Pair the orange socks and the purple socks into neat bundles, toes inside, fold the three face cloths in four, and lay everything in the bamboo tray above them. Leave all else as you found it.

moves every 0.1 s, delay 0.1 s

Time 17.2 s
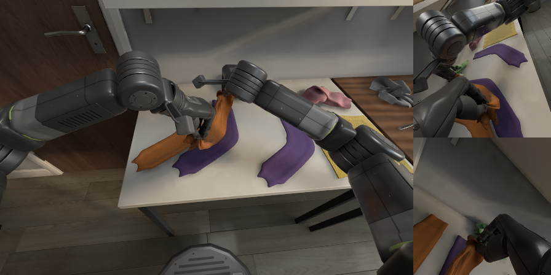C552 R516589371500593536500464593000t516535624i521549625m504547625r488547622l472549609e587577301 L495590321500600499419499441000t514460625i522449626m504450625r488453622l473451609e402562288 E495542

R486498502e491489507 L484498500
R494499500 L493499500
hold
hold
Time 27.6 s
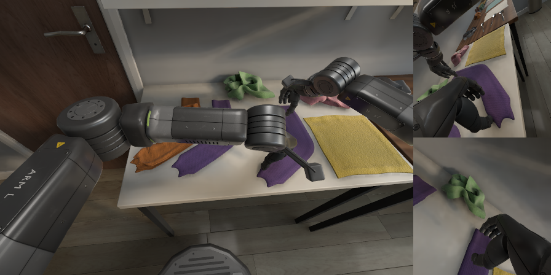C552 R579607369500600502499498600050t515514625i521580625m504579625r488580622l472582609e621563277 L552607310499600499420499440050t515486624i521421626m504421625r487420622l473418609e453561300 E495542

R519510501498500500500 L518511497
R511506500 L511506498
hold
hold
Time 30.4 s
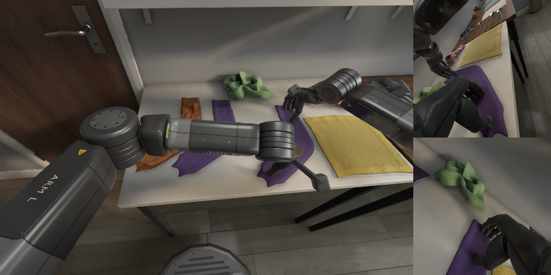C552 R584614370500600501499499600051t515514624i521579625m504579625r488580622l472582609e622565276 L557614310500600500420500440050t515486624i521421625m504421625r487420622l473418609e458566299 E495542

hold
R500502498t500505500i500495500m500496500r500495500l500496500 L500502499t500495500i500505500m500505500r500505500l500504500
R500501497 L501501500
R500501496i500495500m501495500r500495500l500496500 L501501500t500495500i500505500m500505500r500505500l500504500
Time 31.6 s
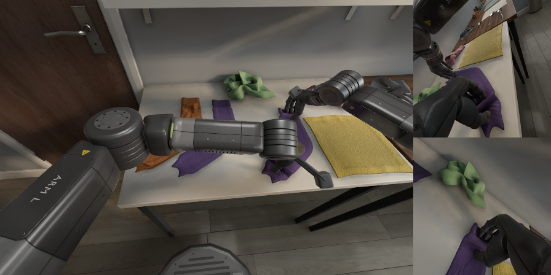C552 R584614367500600501499499600027t515524624i521565625m504567625r488562622l472567609e623564274 L559614311500600500420500440024t515474625i521434625m504436625r487438622l473432609e460566299 E495542

R499502496t500505500i500495500m500496500r500494500l500494500 L501502501t500495500i500505500m500505500r500506500l500505500
R500501496t500505500i500495500m500496500r500494500l500495500 L501501501t500495500i500505500m500505500r500506500l500505500
R500501496t500505500i500495500m500496501r500494499l500495500 L501501501t500495500i500506500m500505500r500506500l500505500
R500501496t500506500i500494500m500496501r500494499l500494500 L501502500t500495500i500506500m500505500r500506500l500505500
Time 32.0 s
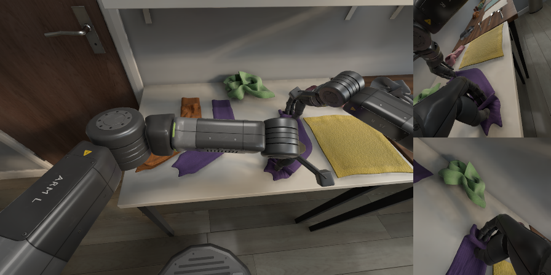C552 R584614366500600501499499600017t515528625i521559626m504562625r487554622l472560609e624564273 L560614312500600500420500440012t515469625i521440626m504442625r487445622l472438609e461566299 E495542

R499502496t500506500i500494500m500495500r500494500l500494500 L501502500t500494500i500506500m500505500r500506499l500505500
R499502495t500506500i500494500m500494500r500495500l500494500 L501501500t500494500i500506500m500505500r500506499l500505500
R499501495t500507500i500493500m500494500r500496500l500494500 L501501501t500494500i500506500m500505500l500505500
R500502496t500507500i500493499m500495500l500494500 Lt500493500i500507499m500505500l500506500
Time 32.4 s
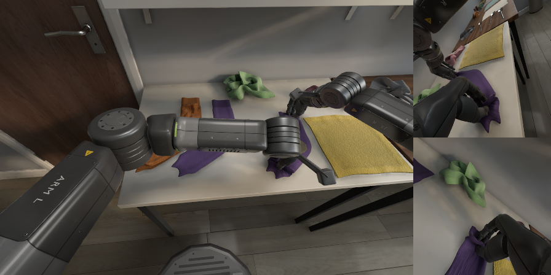C552 R584614365500600501499499600006t515534625i521553626m504555626r487548622l472553610e625564272 L561614312500600500420500440001t514464625i521447626m504448625r487452621l472445609e462566298 E495542

Rt500507499i500494498m500494499 L500502500t500492499i500506498m500505500l500506500
Rt500507499m500494499 Lt501490497i499506498m500502499
Rt500503499m500494500 Lt503478492i498512495m500505497
Rt501511497i499495498m500498499 Lt504468486i498518493m501508496
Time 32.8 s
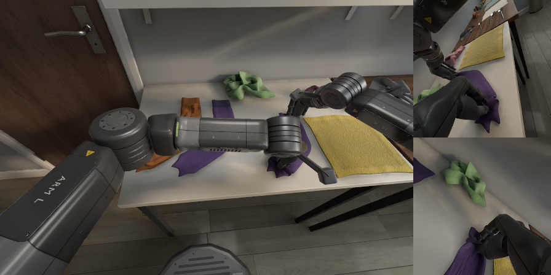C552 R584614365500600501499499600000t515536626i522551626m504550626r487547622l472548610e625564272 L561614312500600500420500440000t514463626i521448626m504450626r487453621l472450609e462566298 E495542

Rt502523492i498489496m501496497 Lt505465484i498520491m501509495
Rt504533486i498484493m501494495
Rt504534484i498482492m501492495
hold
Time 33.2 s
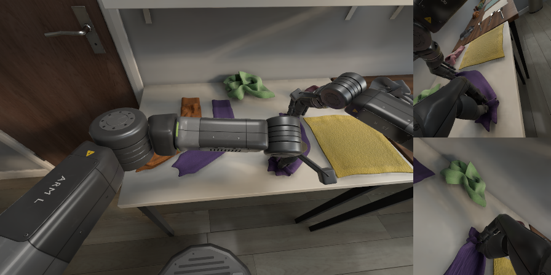C552 R584614365500600501499499600000t514538625i519551626m504550625r487547622l472548610e625564272 L561614313500600500420500440000t514461625i522449626m504450625r487453621l472451609e462566298 E495542

R500501499
hold
R499500499 L499500499
R498495498501501500500i499481492 L498495499
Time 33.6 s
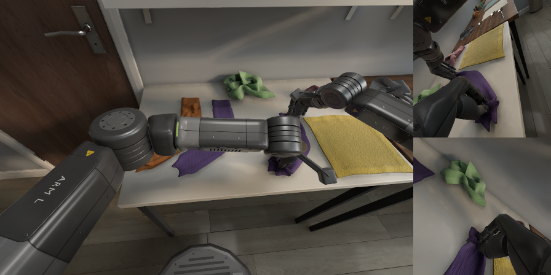C552 R584614365500600501499499600000t514538625i520551626m504550625r487547622l472548610e625564272 L561614312500600500420500440000t515461625i522449626m504450625r487453621l472451609e462566298 E495542

R497488498502501500500 L497488500
R496481497504500500500 L495481500500501499500i497519491
R494477497504500499500 L494478500
R493478497504500500500 L493478500
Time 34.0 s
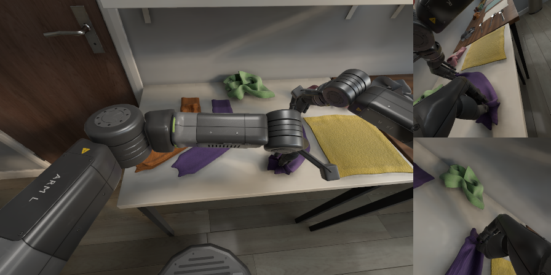C552 R583608364500600505499495600000t514538625i520551626m504550625r487547622l472548610e625563270 L560608312500600499419500441000t514461625i521448626m504450625r487453621l472451609e460563299 E495542

R491479498504501500500 L492479501i498520491
R490482499505501500500 L490481501e493481503
R487483500505500500500 L488483501e491475504
R483484500505500500500 L485484501e487479503
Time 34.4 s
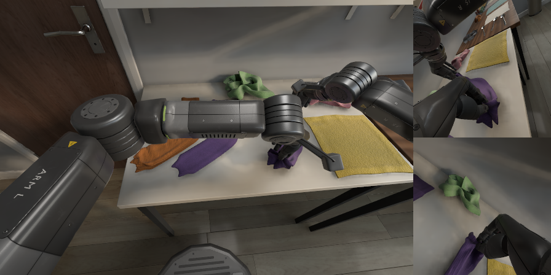C552 R579601364500599511500489599000t514538625i520551626m504550625r487547622l472548610e626561271 L557601313500600500419500441000t514461625i521448626m504450625r487453621l472451609e457556300 E495542

R480484500506500500500 L481485501500500500500
R476484500506500500500 L476484502
R473486501506500500500 L473486502
R470487502506500500500 L470487502
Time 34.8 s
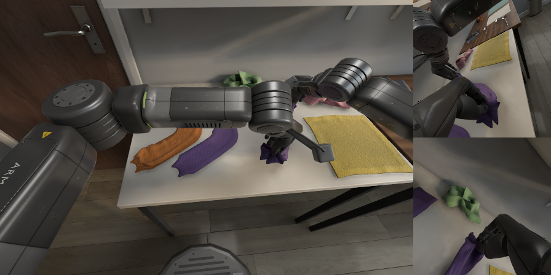C552 R570596365500598519500481598000t514538625i520551626m504550625r487547622l472548610e624562274 L548595314500600500419500441000t514461625i521448626m504450625r487453621l472451609e448552301 E495542

R468489502506500500500 L468489502
R467491502505500500500 L467491502
R467493502 L467493503
R468496502 L468496502e471497497
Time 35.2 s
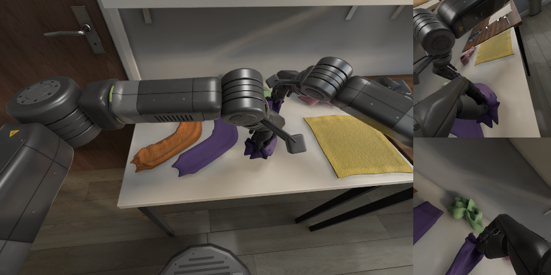C552 R558592366500597525500475597000t514538625i520550626m504550625r487547622l472548610e619563280 L536592316501600500419500441000t514461625i521448626m504450625r487453621l472451609e437552301 E495542

R469498502 L468499502
R468501502 L468502503
R468503503499500500500 L468503503e471510493
R468505503497500500500 L468505502e472513492
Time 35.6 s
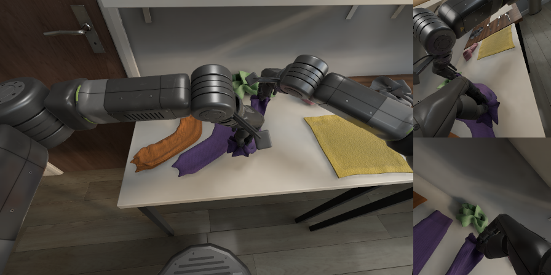C552 R546593367500597524500476597000t514538625i520551626m504550625r487547622l472548610e611565288 L524593317500600500419500441000t514461625i521448626m504450625r487453621l472451609e425552298 E495542

R469506503497500500500 L469507502
R471508502496500500500 L471508502
R473508503496500500500 L473508502
R475508503496500500500 L475509501
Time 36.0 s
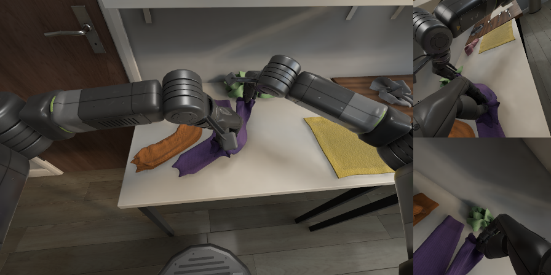C552 R535596369500598519500481598000t514538625i520551626m504550625r487547622l472548610e602566295 L513596318501600500419500441000t514461625i521448626m504450625r487453621l472451609e415557295 E495542

R477509502496500500500 L477510502
R480511501496500500500 L480512501
R482514501495500500500 L482514501
R484516502494500500500 L484516501
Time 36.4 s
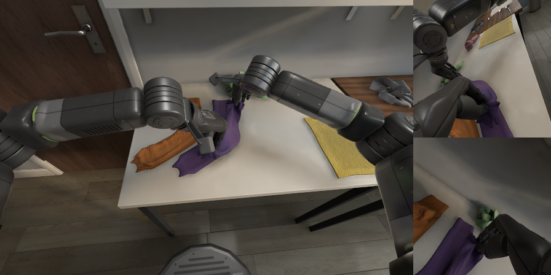C552 R527601370500599513500487599000t514538625i520551626m504550625r487547622l472548610e595567299 L505601319501600500419500441000t514461625i521448626m504450625r487453621l472451609e407560291 E495542

R486517502494500500500 L485518501
R487517502494500500500 L487517501
R489517501494500500500 L489518500
R490516501495500500500 L491516500
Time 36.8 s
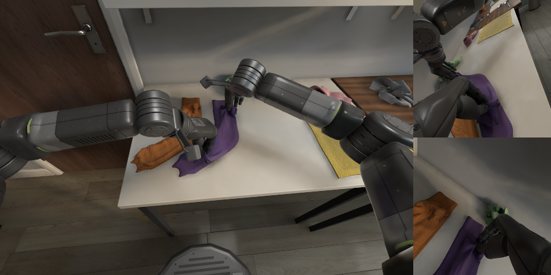C552 R522608370500600504500496600000t514538625i520551626m504550625r487547622l472548610e589569302 L500608320500600500419500441000t514461625i521448626m504450625r487453621l472451609e403564288 E495542

R492514500496500500500 L492515499e493505495
R495509500497500500500 L495508499
L498503499
hold
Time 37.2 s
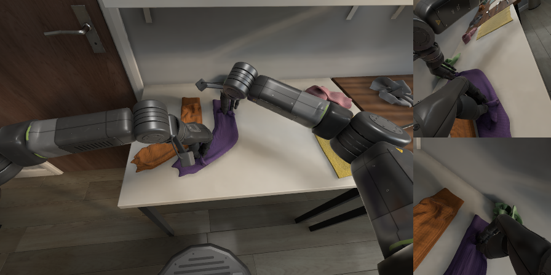C552 R520612371500600499500501600000t514538625i520551626m504550625r487547622l472548610e586571303 L498612320501600500419500441000t514461625i521448626m504450625r487453621l472451609e401565286 E495542

hold
hold
R500500500t505532485i499482492m501492496l500501500 L499500499t504468484
R500501501500499500500t503520492i500494498m500501499r499508501l499506501 L499501499501500501500t503480491i499509496m500500498r499492502l498493501
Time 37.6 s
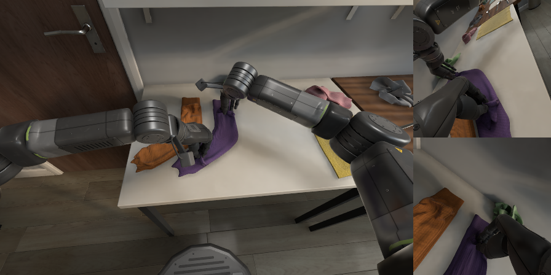C552 R520612371500600500500500600000t514538625i520551626m504550625r487547622l472549609e586571303 L498612320500600500419500441000t514461625i521448626m504450625r487453621l472451609e401565286 E495542

R500501502t501494499i501514501m500514500r498523502l497521502 L499501499t501506498i500488500m500488500r498480502l497482502
R500501502501499500500t501477500i500523501m500526502r500530500l499528501 L499501498t501522500i500477500m500476500r499473501l500470500
R500500502t501472500i500525499m500522500r500520500l501523499 Lt501529500i499473499m500472500r500476499
R500499501t500476500i500518498r502508499 L498500497i499481499m500481500r502486499
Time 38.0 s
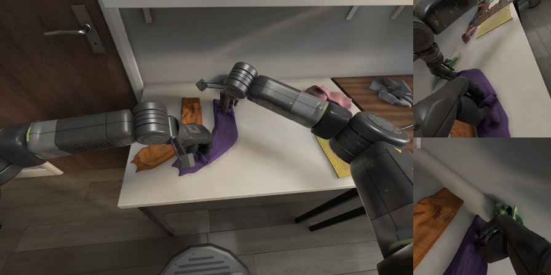C552 R520613372500600500499500600035t515522625i521570626m504572626r487574623l470575611e586571303 L497613319500600501419500441034t515477625i521428626m504428625r486427623l471423610e401565286 E495542

R501498502t500488499i500516497m500510499r501506499l502508498 L498499497t500510500i499488499r502492499l502494499
R500499502t500498500m500506500 L498499497t500502500i500496500
R500499502i500503500m500503500 L498499498i501500500
R500499502t500502500i500497501r500502500 L498499498
